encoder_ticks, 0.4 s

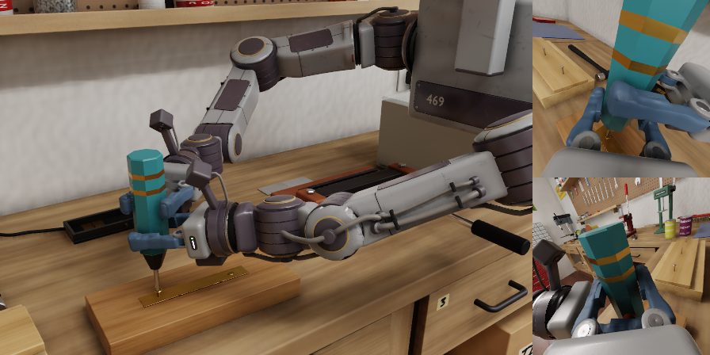R joints 80 43 67 83 -30 1 86, 578 -122 173, 77 64 -1, 64 -77 -1, 38. L joints 80 -1 61 51 -17 6 101, 577 -127 133, 63 -76 -18, -77 -64 1, 43. Torso joints 535. Base. Camera 795 450 446, -53 -76 -37, -82 57 0
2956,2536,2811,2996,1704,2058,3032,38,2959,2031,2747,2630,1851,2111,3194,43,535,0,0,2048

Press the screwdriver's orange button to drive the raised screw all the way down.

2946,2531,2809,2986,1697,2055,3029,30,2947,2025,2743,2614,1843,2106,3190,39,535,0,0,2048
